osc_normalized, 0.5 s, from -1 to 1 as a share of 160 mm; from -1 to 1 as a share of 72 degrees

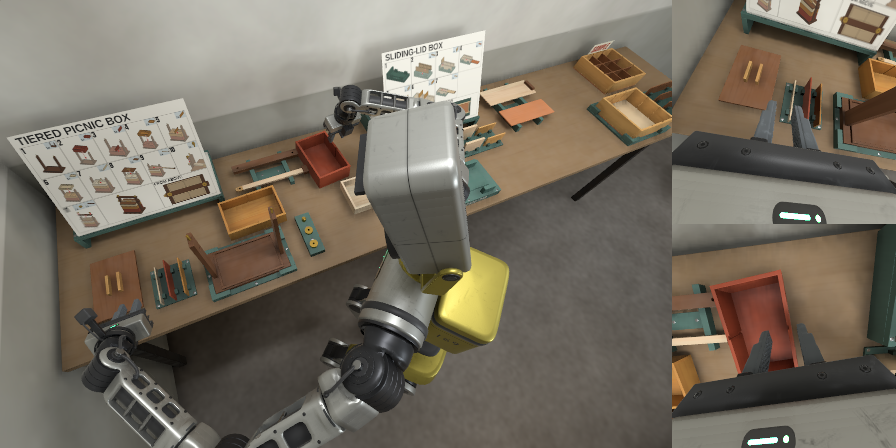R 426 -455 128, 23 -16 -96, -55 -84 1, 36. L 618 312 148, 60 -50 -63, -64 -77 0, 22. Base. Camera 122 300 958, 16 -46 -87, -90 -43 6

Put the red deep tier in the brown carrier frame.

[-0.012, -0.031, -0.101, 0.006, -0.003, -0.017, 0.35, 0.000, 0.000, 0.000, 0.000, 0.000, 0.000, 0.59, 0.000, 0.000, 0.000]
